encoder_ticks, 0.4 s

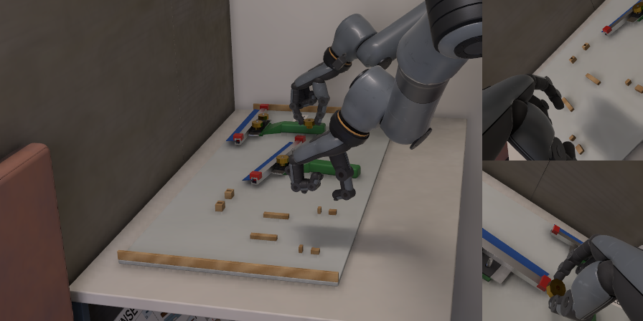R joints 75 83 -97 103 54 -39 70, 641 -362 79, 0 1 -100, 99 -17 0, 10, tips 16 28 124, 25 64 125, 6 45 64, -13 42 57. L joints 106 72 -126 134 36 -45 99, 513 119 102, -1 0 -100, -98 18 1, 30, tips 18 -15 108, 27 -78 109, 6 -44 75, -13 -40 67. Torso joints 631. Camera 238 1329 650, 30 -88 -36, -95 -30 -5
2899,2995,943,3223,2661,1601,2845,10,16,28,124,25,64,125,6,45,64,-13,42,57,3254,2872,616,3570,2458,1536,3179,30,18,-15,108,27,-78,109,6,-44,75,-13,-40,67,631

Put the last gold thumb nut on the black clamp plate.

2920,2845,962,3196,2601,1415,3083,0,19,38,121,24,54,122,6,45,64,-13,42,57,3254,2871,616,3570,2458,1535,3180,29,18,-14,108,27,-79,109,6,-44,75,-13,-41,66,631
